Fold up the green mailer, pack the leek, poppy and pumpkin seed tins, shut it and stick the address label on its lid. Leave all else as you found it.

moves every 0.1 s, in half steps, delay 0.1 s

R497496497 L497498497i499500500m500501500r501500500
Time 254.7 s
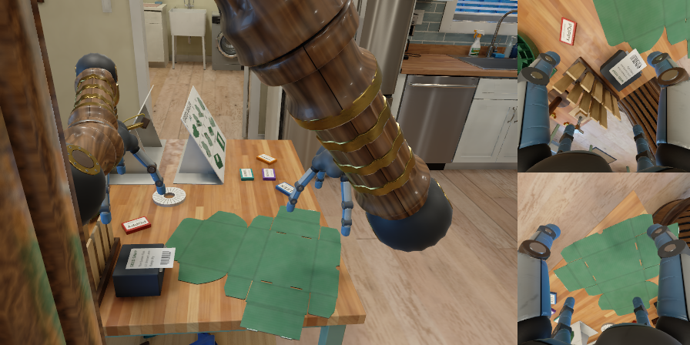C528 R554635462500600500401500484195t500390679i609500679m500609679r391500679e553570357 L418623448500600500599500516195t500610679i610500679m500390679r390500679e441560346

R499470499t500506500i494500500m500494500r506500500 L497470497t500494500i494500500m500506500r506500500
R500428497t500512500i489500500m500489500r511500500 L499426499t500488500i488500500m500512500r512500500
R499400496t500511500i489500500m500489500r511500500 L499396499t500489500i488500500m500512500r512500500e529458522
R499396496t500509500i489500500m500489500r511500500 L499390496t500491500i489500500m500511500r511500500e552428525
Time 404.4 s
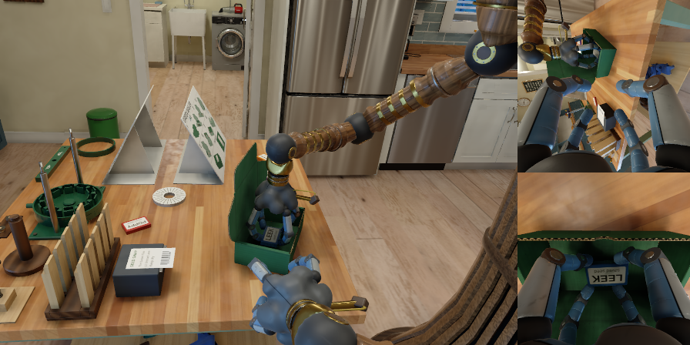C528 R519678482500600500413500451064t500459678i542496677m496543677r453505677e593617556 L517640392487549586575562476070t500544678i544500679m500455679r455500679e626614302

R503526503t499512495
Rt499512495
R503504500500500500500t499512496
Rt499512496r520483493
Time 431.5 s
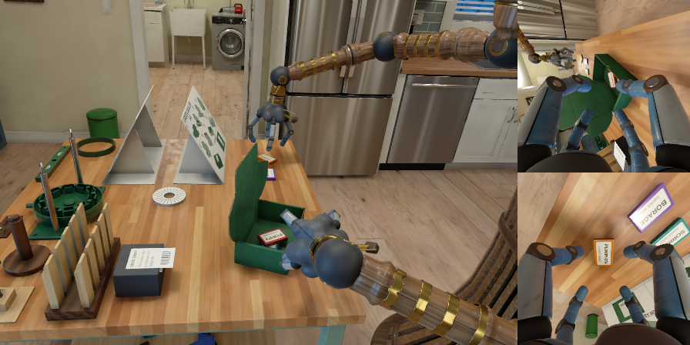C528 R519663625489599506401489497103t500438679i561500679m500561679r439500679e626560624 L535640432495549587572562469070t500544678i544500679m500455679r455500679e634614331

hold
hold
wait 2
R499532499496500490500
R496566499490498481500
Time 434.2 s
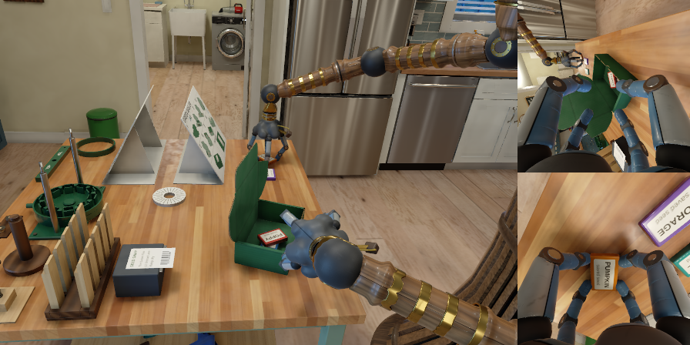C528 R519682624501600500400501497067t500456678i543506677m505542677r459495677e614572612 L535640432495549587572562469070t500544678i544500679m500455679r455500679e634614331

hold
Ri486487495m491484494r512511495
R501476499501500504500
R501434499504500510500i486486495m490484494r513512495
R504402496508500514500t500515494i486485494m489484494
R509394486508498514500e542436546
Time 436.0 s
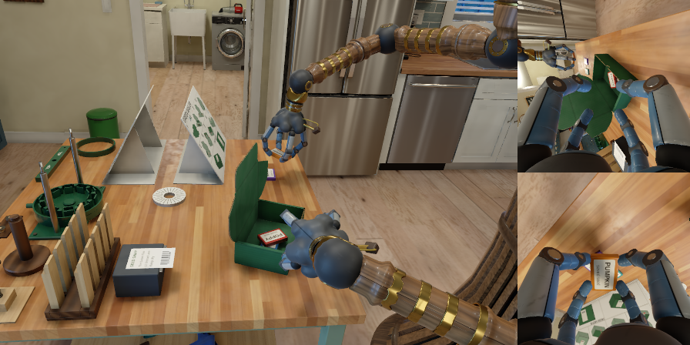C528 R529653573484599504403485480067t500456678i543504677m504543677r458497677e625553624 L535640432496549587572562469070t500544678i544500679m500455679r455500679e634614331

R524498399499490501500e465512475
R524498399497490500500e462512473
R520498400497490500500e458512468
R514498400499490501500e453512462
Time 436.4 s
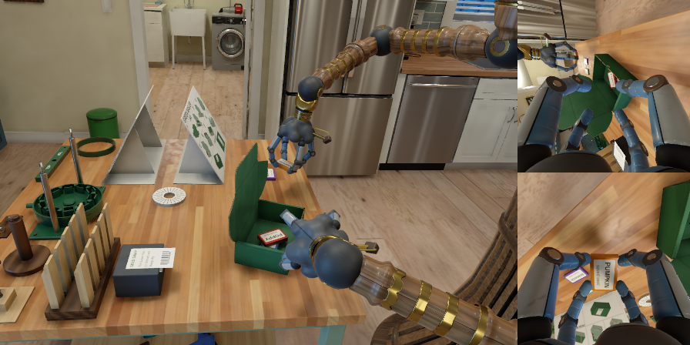C528 R535653549483598502405484473067t500456678i543504677m504543677r458496677e616555618 L535640432496549587572562469070t500544678i544500679m500455679r455500679e634614331

R507498398499490501500e447512457
R502498398497490500500e444512451
R492498399497490500500e442516442
R483498399499490501500e440516435
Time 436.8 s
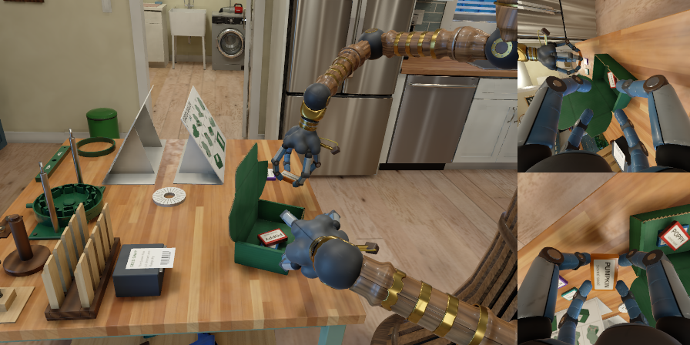C528 R536653529482598500407483467068t500456678i544504677m504543677r458496677e607556611 L535640432496549587572562469070t500544678i544500679m500455679r455500679e634614331

R478498402497490503500e440516430
R472498405497490503500e443510430
R469498405497490503500e445508426
R466498405499490501500
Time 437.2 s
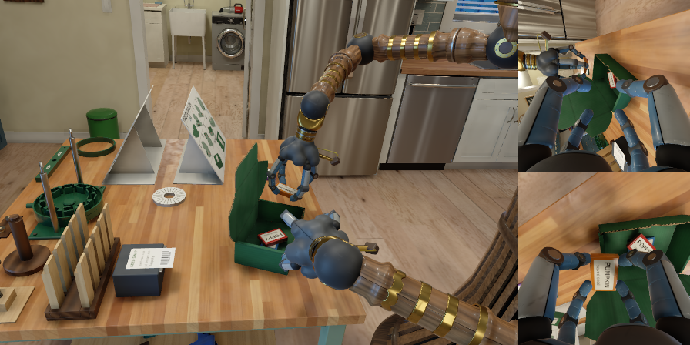C528 R529653504481598497411482459068t500456678i544504677m504543677r458496677e592559592 L534640432496549587572562469070t500544678i544500679m500455679r455500679e634614331

R465498406499490501500
R465498406497490503500e456512417
R473498429e467504434
R489498469e485504467
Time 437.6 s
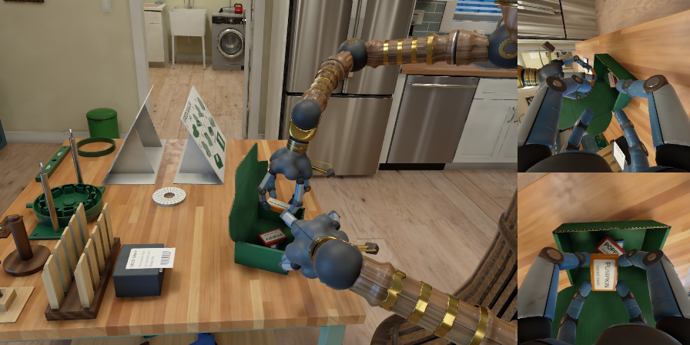C528 R522653485482598495413481453068t500456678i544504677m504543677r458496677e584561579 L534640432496549587572562469070t500544678i544500679m500455679r455500679e634614331

hold
R503496506499498501500
R503498503499498501500
hold
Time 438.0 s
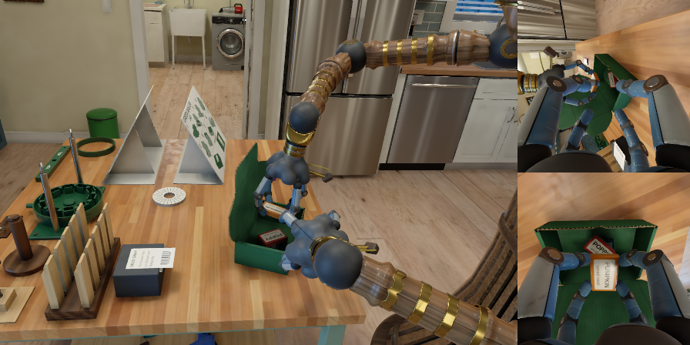C528 R520653481481598494414481453068t500456678i544504677m504543677r458496677e582561575 L535640432495549587572562469070t500544678i544500679m500455679r455500679e634614331

R501518501503500494500t501514494i484484493m485483493
R497550503506500480500t501514494
R496572501507500473500t501514494
R496576501507500476500t501514495e484536435
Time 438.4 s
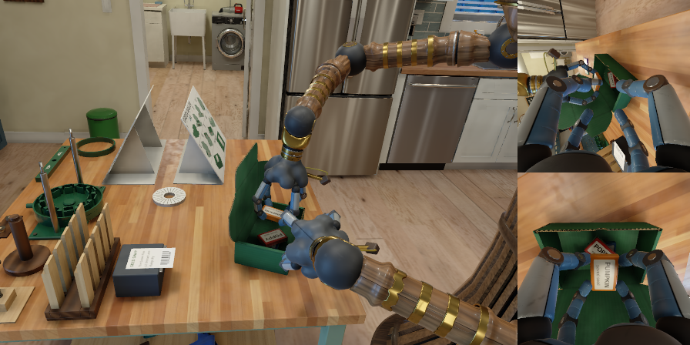C528 R520659481487599496413487452068t500456678i544504677m504543677r458496677e581564571 L535640432495549587572562469070t500544678i544500679m500455679r455500679e634614331

R499562501504500485500t501514495e489528449
R500544503503500494500t501514495
R503526503t501514495
R504510501t501514495
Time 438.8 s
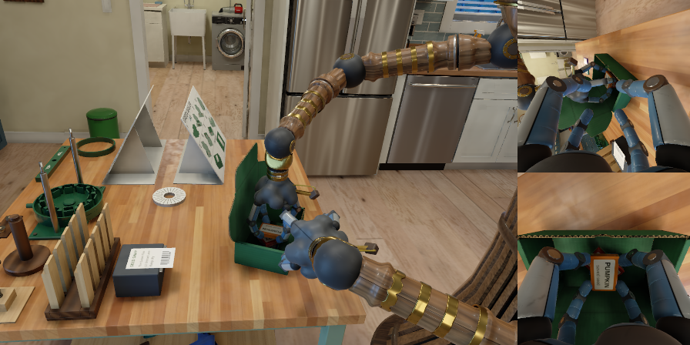C528 R519673481501600500412501452068t500456678i544504677m504543677r458496677e579570561 L534640432496549587572562469070t500544678i544500679m500455679r455500679e634614331

Rt501514495
Rt501514495
Rt501514495
Rt501507498i492496498m496491498r507504498
Rt500501500i499500500m500499500r501500500
